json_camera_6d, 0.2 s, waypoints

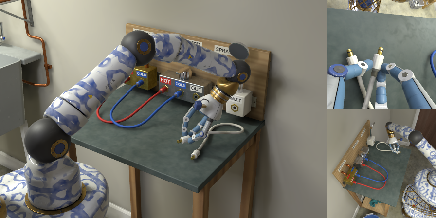R 78 81 1393, -58 76 28, -31 -53 79, 8, tips 0 -25 145, 5 2 147, -5 2 147. Base. Camera 763, -1 -89 -46
{"arm": {"position": [0.078, 0.081, 1.393], "rotation": [-0.752, -0.369, -0.547, -0.314, -0.529, 0.788], "gripper": 0.008, "thumb": [0.000, -0.025, 0.145], "index": [0.005, 0.002, 0.147], "middle": [-0.005, 0.002, 0.147]}, "base": [0.000, 0.000, 0.000]}

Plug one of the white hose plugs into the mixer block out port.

{"arm": {"position": [0.078, 0.065, 1.380], "rotation": [-0.725, -0.287, -0.626, -0.459, -0.476, 0.750], "gripper": 0.047, "thumb": [0.000, 0.009, 0.124], "index": [-0.037, -0.021, 0.097], "middle": [0.037, -0.022, 0.098]}, "base": [0.000, 0.000, 0.000]}
